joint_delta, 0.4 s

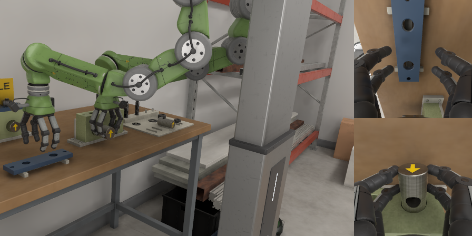R joints -46 8 46 40 140 115 96, 431 147 49, 3 -2 -100, -2 100 -2, 41, tips 18 -28 146, 18 29 146, -18 29 146, -18 -28 146. L joints 31 -10 52 62 133 130 -78, 436 415 68, 0 0 -100, 100 0 0, 70, tips 18 44 147, 18 -42 147, -18 -42 147, -18 43 147. Torso joints 823. Base. Camera -428 957 426, 54 -80 -25, -81 -58 9

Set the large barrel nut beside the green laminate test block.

R514538478480504487493485t500521493i500468488m500468488r500532487 L500498501502500500499501t500500500i500500500m500500500r500500500 B500500500
